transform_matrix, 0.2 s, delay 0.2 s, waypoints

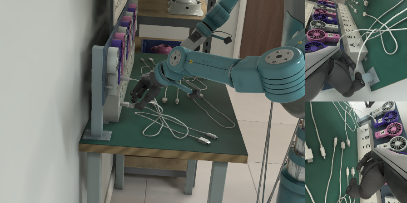R 444 -264 100, 29 -27 -92, 67 74 0, 15, tips 17 26 106, 18 68 107, 6 44 74. L 594 172 105, 57 19 -80, -30 95 0, 0, tips 19 -35 106, 19 -56 108, 7 -44 63. Base. Camera 526 1307 605, 1 -92 -39, -100 -4 6
right matrix: -0.683 0.669 0.293 0.444 0.614 0.743 -0.266 -0.264 -0.396 -0.002 -0.918 0.100; gripper: 0.015; thumb: 0.017 0.026 0.106; index: 0.018 0.068 0.107; middle: 0.006 0.044 0.074
left matrix: -0.764 -0.304 0.569 0.594 -0.241 0.953 0.185 0.172 -0.598 0.004 -0.802 0.105; gripper: 0.000; thumb: 0.019 -0.035 0.106; index: 0.019 -0.056 0.108; middle: 0.007 -0.044 0.063
base: 0.000 0.000 0.000

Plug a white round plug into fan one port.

right matrix: -0.683 0.669 0.293 0.445 0.614 0.744 -0.265 -0.264 -0.395 -0.002 -0.919 0.099; thumb: 0.017 0.025 0.106; index: 0.017 0.069 0.107
left matrix: -0.817 -0.050 0.574 0.604 -0.039 0.999 0.031 0.129 -0.575 0.003 -0.818 0.134; thumb: 0.021 -0.054 0.094; index: 0.022 -0.039 0.097; middle: 0.007 -0.045 0.063
base: 0.000 0.000 0.001
